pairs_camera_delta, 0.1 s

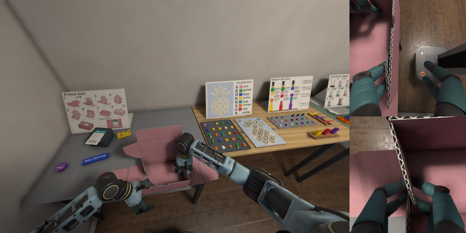R 50 299 651, 1 83 56, -99 8 -10, 0, tips 17 -1 126, 19 12 128, -19 7 126, -19 -6 126. L -118 368 533, 49 61 63, 16 64 -75, 63, tips 19 40 131, 19 -40 131, -19 -40 131, -19 40 131. Base. Camera 1446, 0 -76 -65

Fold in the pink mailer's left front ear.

R: position x=+1 y=+10 z=+8 rotation rx=-1.1 ry=+0.5 rz=-0.1 thumb thumb_x=+0 thumb_y=+21 thumb_z=-16 index index_x=+0 index_y=-19 index_z=-9 middle middle_x=+0 middle_y=-13 middle_z=-5 ring ring_x=+0 ring_y=+13 ring_z=-6 | L: position x=-20 y=-9 z=+11 rotation rx=+0.7 ry=+3.6 rz=-4.5 grip=-1 thumb thumb_x=+0 thumb_y=+3 thumb_z=+0 index index_x=+0 index_y=+2 index_z=+0 middle middle_x=+0 middle_y=-3 middle_z=+0 ring ring_x=+0 ring_y=+3 ring_z=+0 | base forward=+0 left=+0 turn_left=+0.0
